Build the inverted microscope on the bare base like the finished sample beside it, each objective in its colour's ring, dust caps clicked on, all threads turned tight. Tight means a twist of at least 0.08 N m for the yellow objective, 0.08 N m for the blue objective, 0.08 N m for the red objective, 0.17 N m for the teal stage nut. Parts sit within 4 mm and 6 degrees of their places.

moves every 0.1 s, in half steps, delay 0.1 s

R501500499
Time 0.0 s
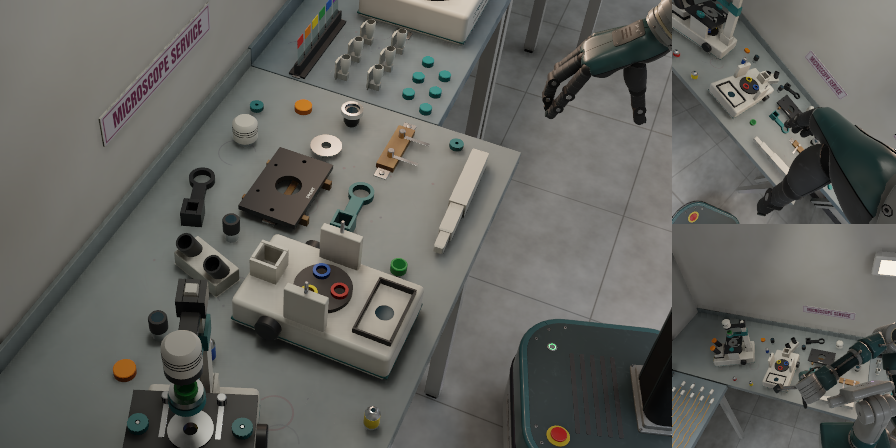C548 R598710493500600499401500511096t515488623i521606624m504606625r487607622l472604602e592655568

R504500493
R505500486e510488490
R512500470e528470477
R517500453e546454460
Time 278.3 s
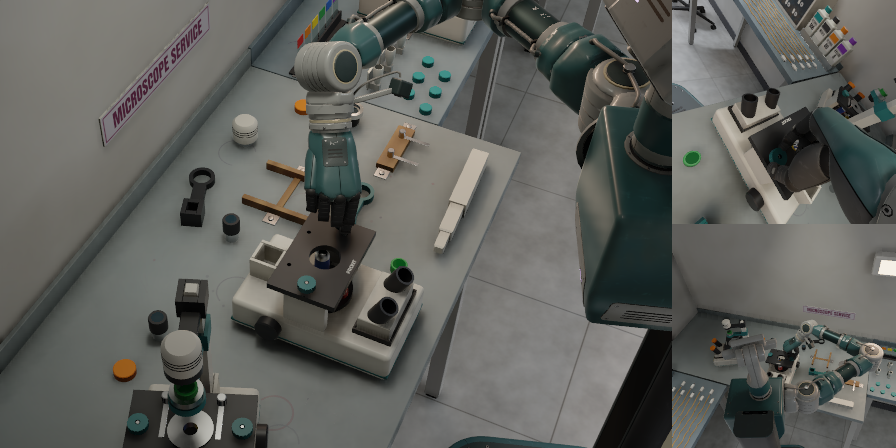C548 R515759488500600498510498400009t519529625i516563625m507545569r490542562l479540556e567711569

Rt493498500i504502500
Rt488501500i511498500
Rt485505500i514495500
Rt489507500i510493500
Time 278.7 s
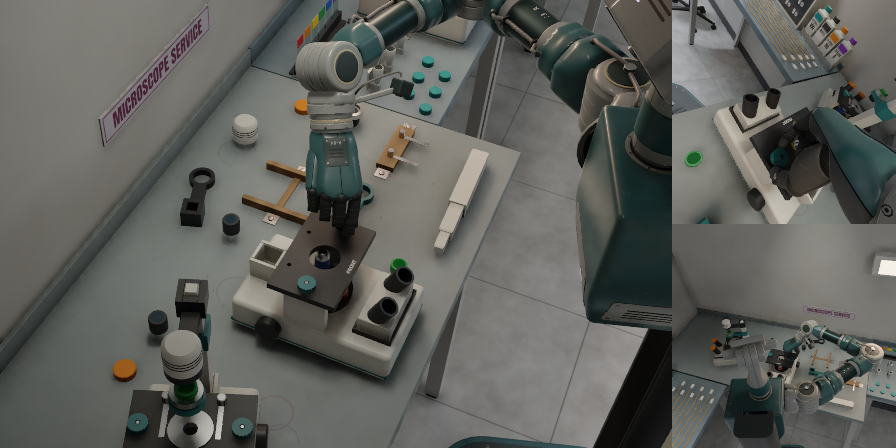C548 R515760488500600499510499400014t512526624i521567625m507545569r490542562l479540556e567711569

Rt498510500i502491499
Rt508514498i494486496
Rt513517497i492483494
Rt514511498i493487495
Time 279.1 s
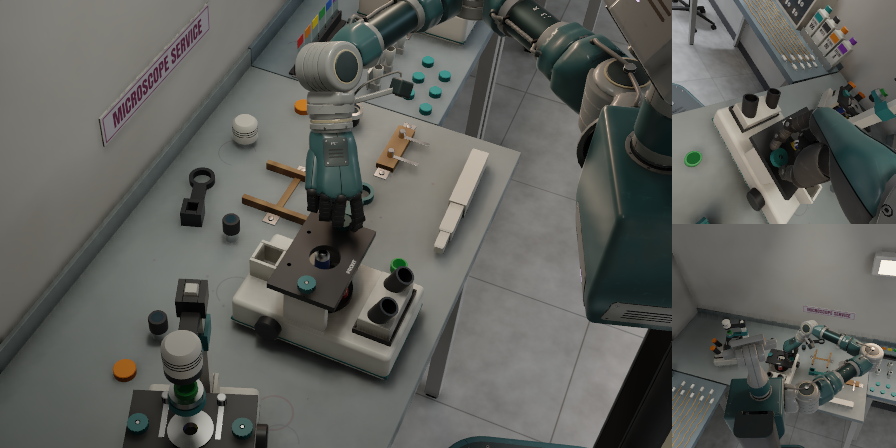C548 R515760488500600499510499400001t503535624i529557624m507545569r490542562l479540556e567711569

Rt514511498
Rt514512497
Rt514514496i494486494
Rt514515494i493486493
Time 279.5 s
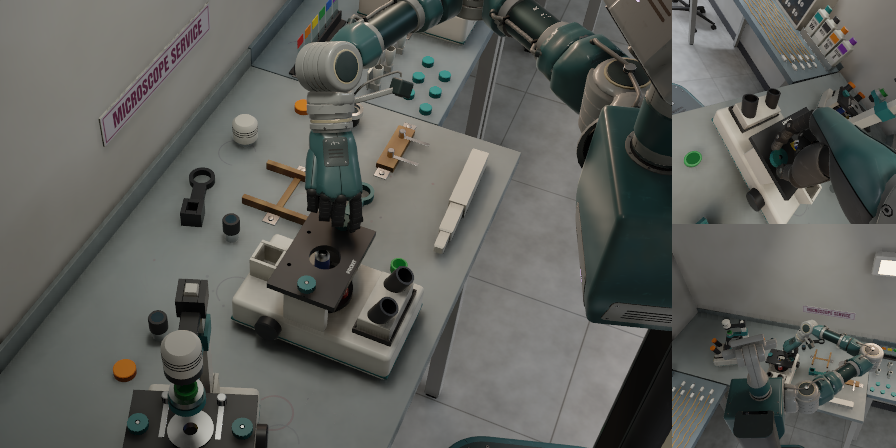C548 R515759488500600499510499400003t506533625i527558625m507545569r490542562l479540556e567711569

Rt514516494
Rt512518493i495483493
Rt510519493
Rt508520493
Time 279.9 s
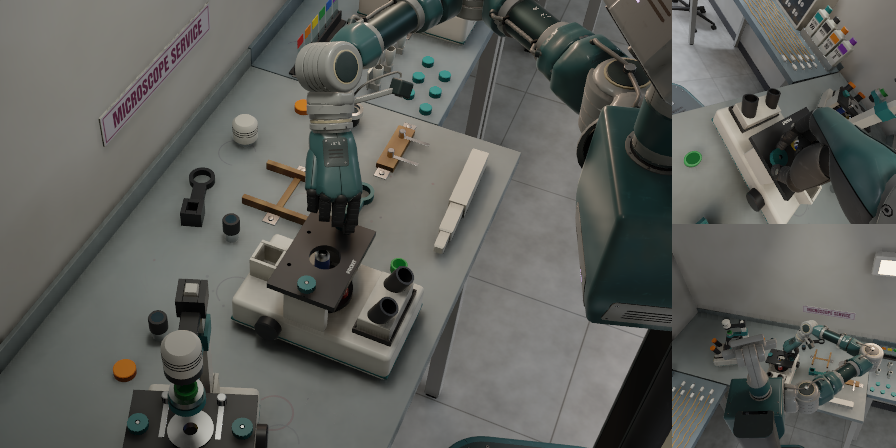C548 R515760488500600499510499400008t514530625i518562625m507545569r490542562l479540556e567711569

Rt502500500i499501500
Rt501496500i500504500
Rt501496500i500504500
Rt497497499i503502499
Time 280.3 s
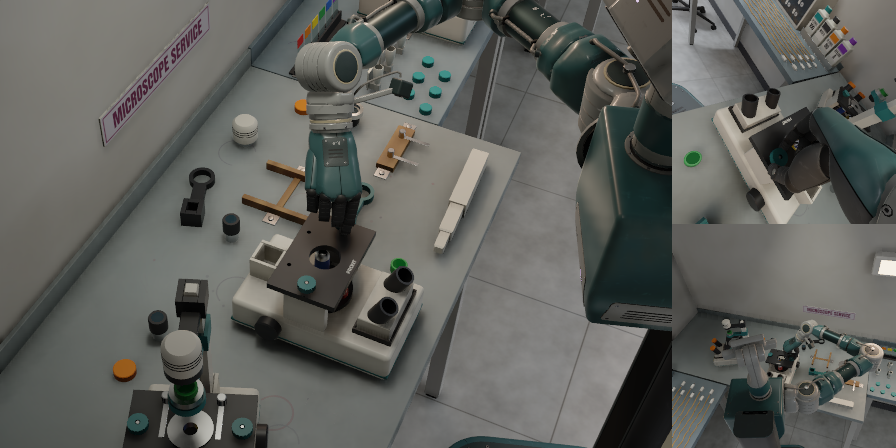C548 R515760488500600499510499400012t518528625i515565625m507545569r490542562l479540556e567711569

Rt490500500i509500500
Rt485504500i513496500
Rt486506500i512494500
Rt494508499i505492499
